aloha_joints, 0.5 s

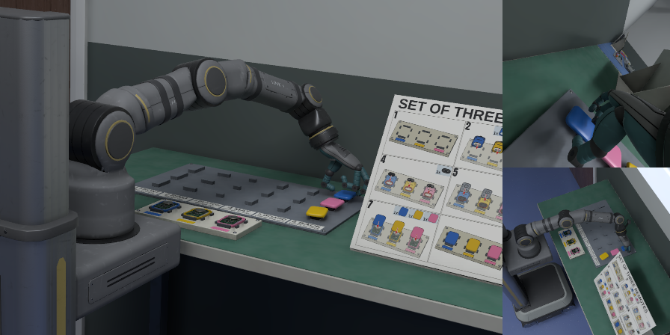R joints 6 70 -18 38 -21 66 86, 623 -223 12, 0 0 -100, 0 -100 0, 31, tips 13 9 91, 13 69 91, 5 37 62. Torso joints 485. Base. Camera -993 -824 503, 86 44 -25, 47 -88 6
[0.099, 1.226, -0.319, 0.670, -0.366, 1.152, 1.509, 0.39, 0.013, 0.009, 0.091, 0.013, 0.069, 0.091, 0.005, 0.037, 0.062, 0.485, 0.000, 0.000, 0.000]

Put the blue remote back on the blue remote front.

[0.100, 1.242, -0.319, 0.658, -0.365, 1.149, 1.514, 0.32, 0.013, 0.014, 0.090, 0.013, 0.064, 0.091, 0.005, 0.037, 0.061, 0.485, 0.000, 0.000, 0.000]
